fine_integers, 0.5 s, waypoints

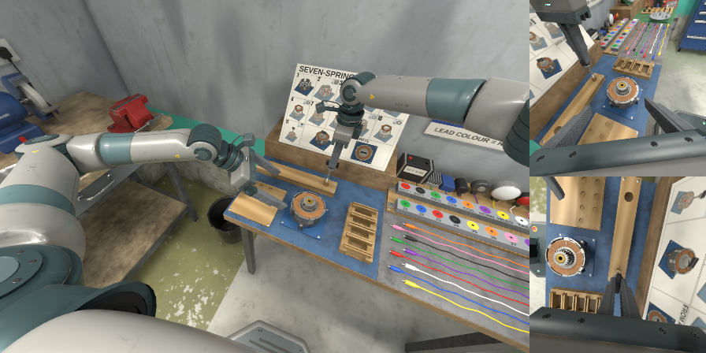R 701 -12 137, 0 0 -100, 100 -8 0, 11. L 522 131 144, 30 -64 -71, -90 -43 0, 123. Base. Camera 131 30 633, 63 24 -74, 35 -94 0
70064,-1174,13728,-23115,-21266,-90,1094,52241,13118,14403,21776,-13747,8984,12281,0,0,0

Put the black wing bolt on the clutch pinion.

66158,-187,21043,-23111,-21267,-84,22,50740,18802,15334,21790,-13741,8970,12281,-61,-18,0
